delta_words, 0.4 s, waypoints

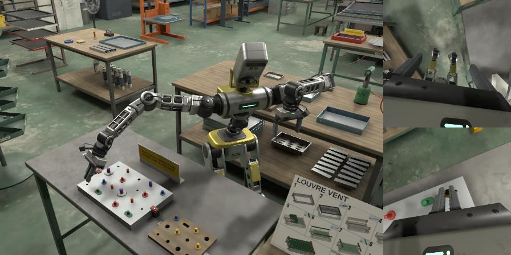R -496 961 1194, -43 82 -38, -65 1 76, 10. L 432 739 1246, 0 100 0, -94 0 -34, 110. Base. Camera 1051, 0 50 87, 100 0 0

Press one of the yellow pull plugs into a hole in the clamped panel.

R left 15 down 16 away 11 cw 2 close 10 B500500500
